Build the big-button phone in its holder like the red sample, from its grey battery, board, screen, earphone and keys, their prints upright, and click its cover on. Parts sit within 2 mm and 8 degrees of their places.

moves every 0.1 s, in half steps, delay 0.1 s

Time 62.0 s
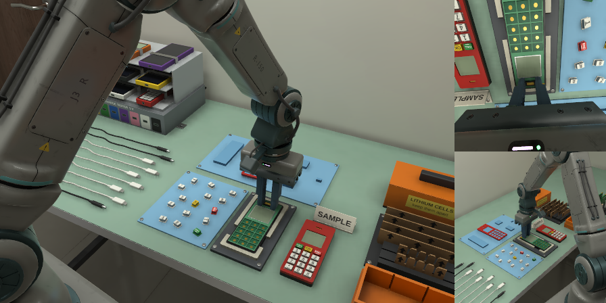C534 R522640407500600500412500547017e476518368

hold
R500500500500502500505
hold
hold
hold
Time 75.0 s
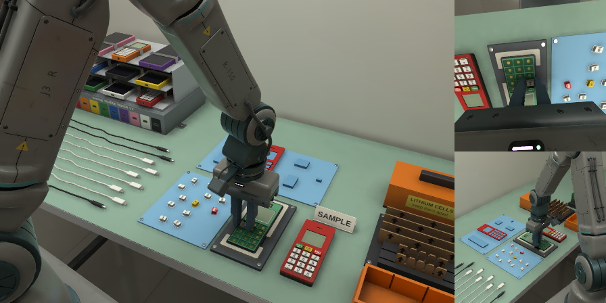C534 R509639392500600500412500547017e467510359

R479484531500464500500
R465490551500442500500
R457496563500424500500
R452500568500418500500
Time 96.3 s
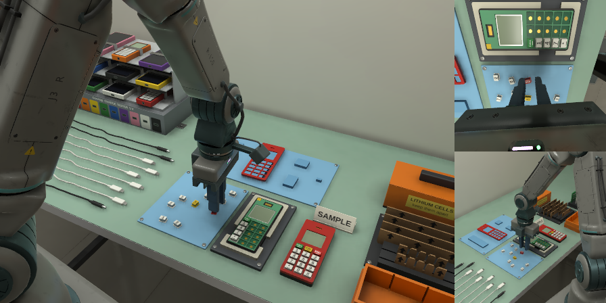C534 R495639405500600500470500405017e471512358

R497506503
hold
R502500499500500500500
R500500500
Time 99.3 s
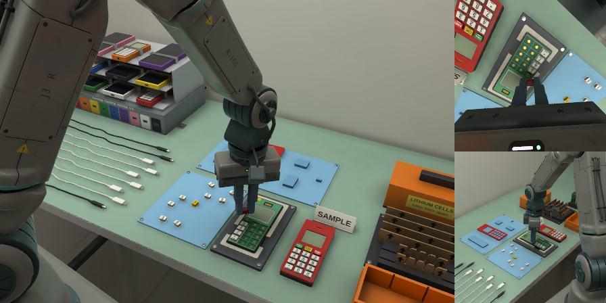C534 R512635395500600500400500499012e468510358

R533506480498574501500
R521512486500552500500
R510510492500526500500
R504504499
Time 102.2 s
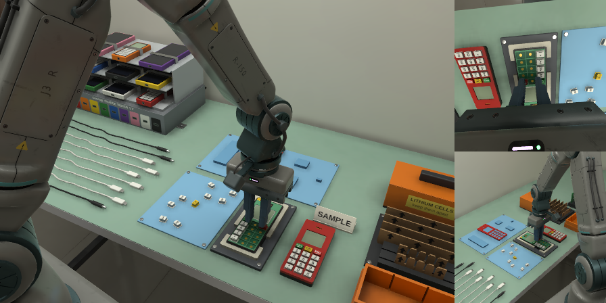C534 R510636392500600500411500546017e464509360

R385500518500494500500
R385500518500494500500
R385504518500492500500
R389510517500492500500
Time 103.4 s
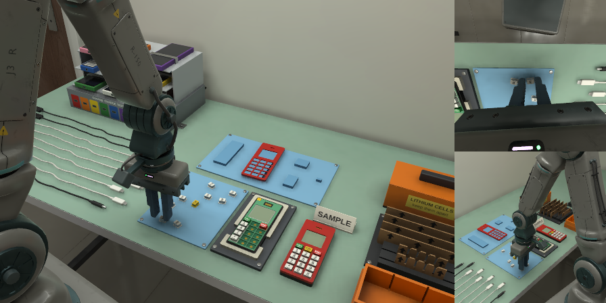C534 R468640400500600500408500538017e448504363

R501506502500494500500
R501512502500492500500
R501512502
R500510500500498500500
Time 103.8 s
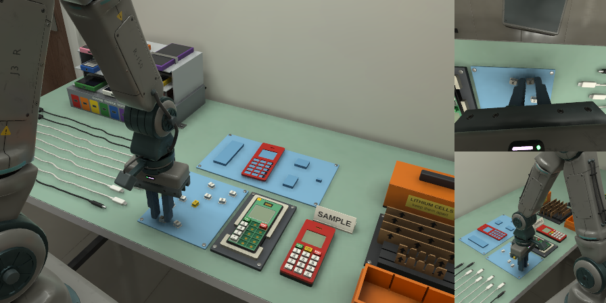C534 R468642400500600500406500535017e449505365

hold
R500502500
R500500500500500500493
hold
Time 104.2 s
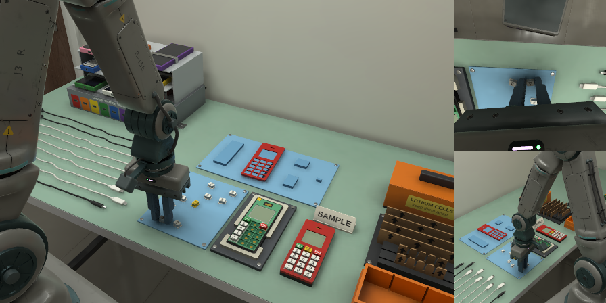C534 R468643400500600500406500534013e450506366

hold
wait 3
R500492500
R504480499
R523464494500502500500
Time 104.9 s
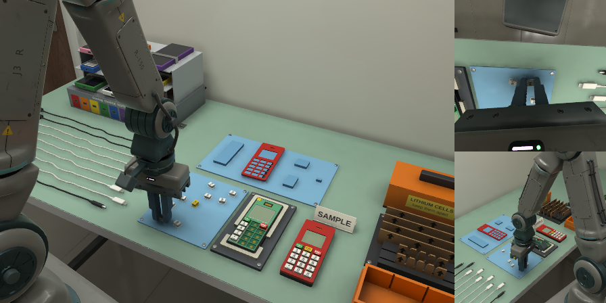C534 R469641400500600500406500534012e449505364

R549456489500504500500
R580468481501506502500
R600490476499510503500
R612502474498510501500
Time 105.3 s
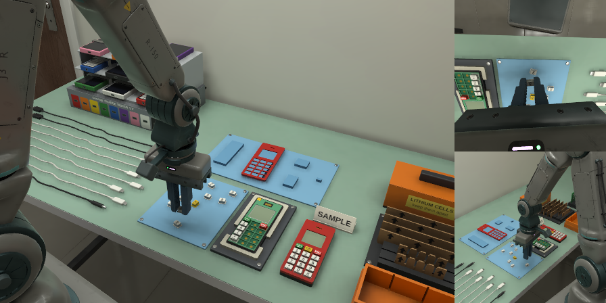C534 R484635396499600500408499539012e452504358

R611502472499510498500
R611500472499510498500
R606502474500508500500e559522491
R584508480500506500500
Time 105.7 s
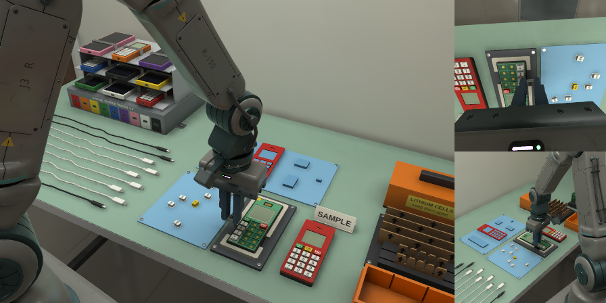C534 R508635390499600500411499545012e464508358

R558514485501506497500
R530510494
hold
R500500500500500500500
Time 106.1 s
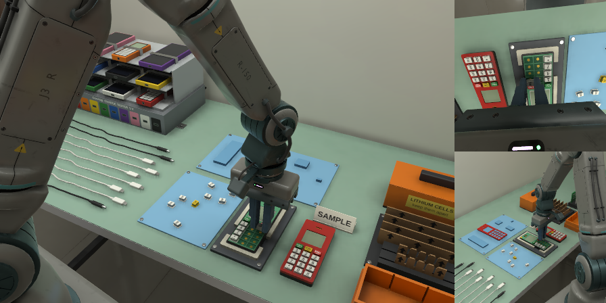C534 R516637388500600500412500548012e469511358

hold
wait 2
R500506500
R500512500
R500514500
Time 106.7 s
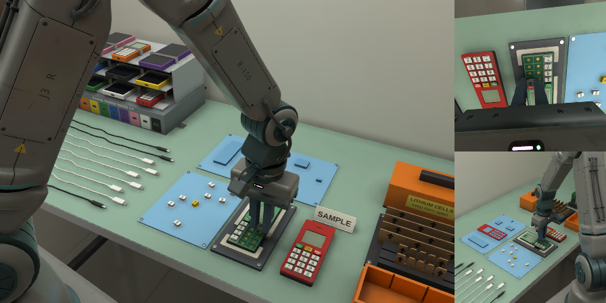C534 R516638388500600500412500548012e470511358

R498512501
hold
R500502500
hold
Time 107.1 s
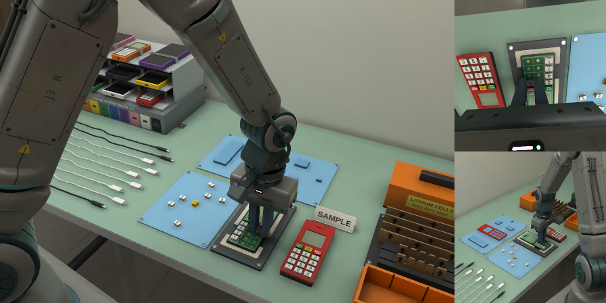C534 R516640388500600500412500548012e471512359

hold
R500500500500500500505
hold
hold
hold
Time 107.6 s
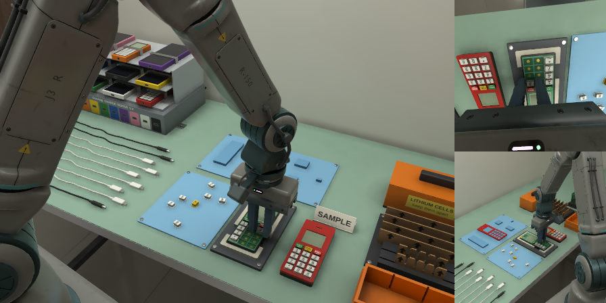C534 R516640388500600500412500548017e471512359

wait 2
R500492500
R497484503
R483480519
R465482538500502500500
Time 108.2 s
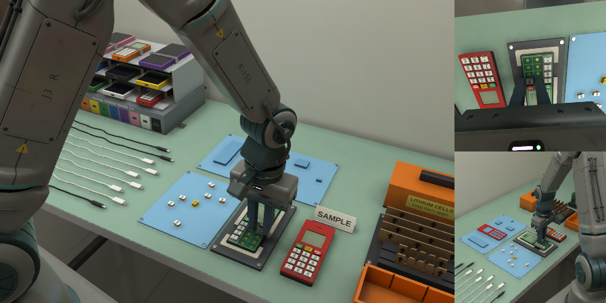C534 R515637390500600500412500548017e469511358

R442490564500504500500
R425498580498504501500
R419504587498504501500
R422510584500504500500
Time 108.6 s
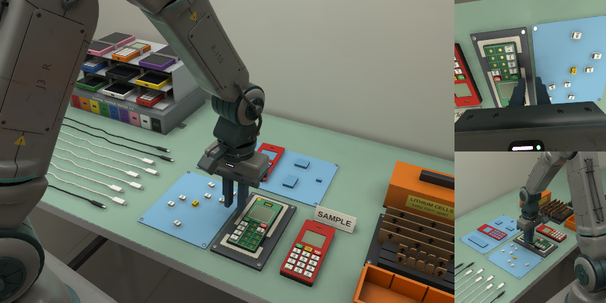C534 R500636406500600500414500550017e462510366

R437520567502504499500
R458526547500504500500
R478518523
hold
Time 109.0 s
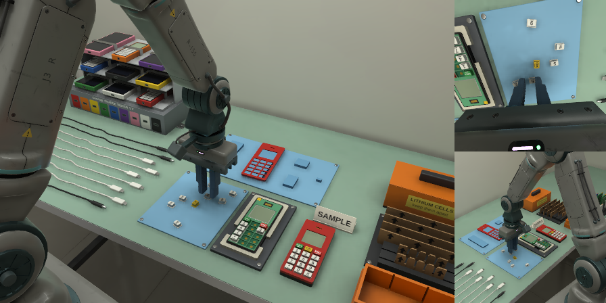C534 R490640417500600499415500552017e459512374

hold
hold
hold
R501504502502496499500
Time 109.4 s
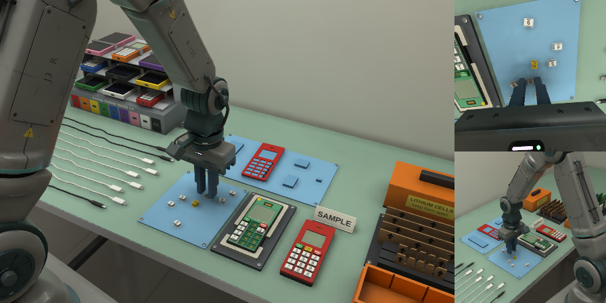C534 R490640417500600500415500553017e460512374

R501508502502492499500
R501512502500494500500
R500510500
R500506500
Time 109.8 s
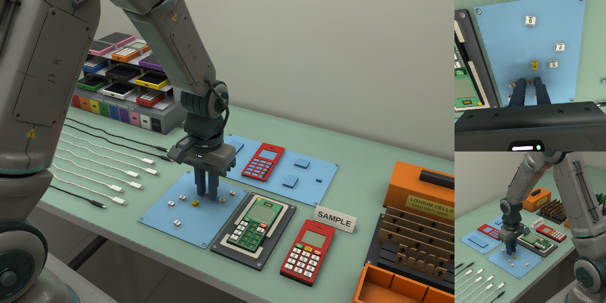C534 R490643417500600500413500549017e461513375

hold
hold
R500500500500500500493
hold
hold
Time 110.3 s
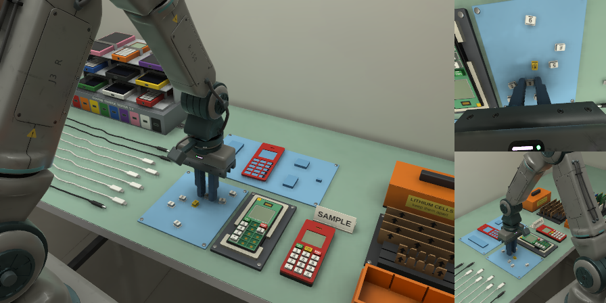C534 R490643417500600500413500549012e461513375

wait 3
R502492499
R503480497
R516464479
R533456456500498500500
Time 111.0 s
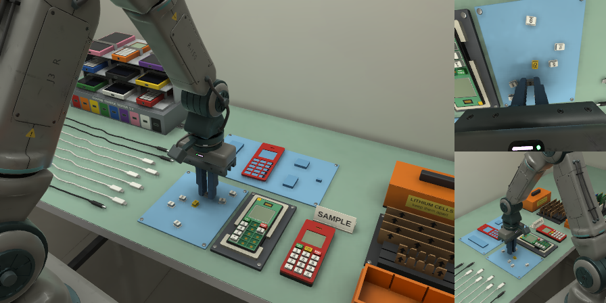C534 R491640417500600500413500549012e460511371

R555470429
R570490413
R578500404
R574502405500498500500
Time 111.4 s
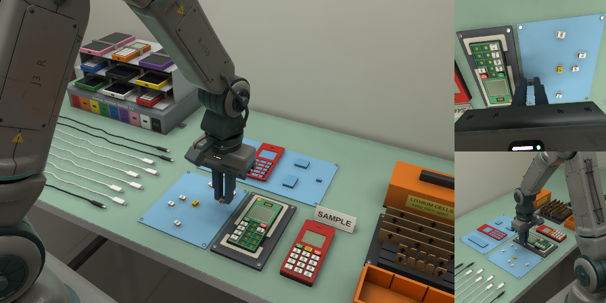C534 R503635400500600500413500549012e463509361

R557508424
R539514450
R521510475
hold
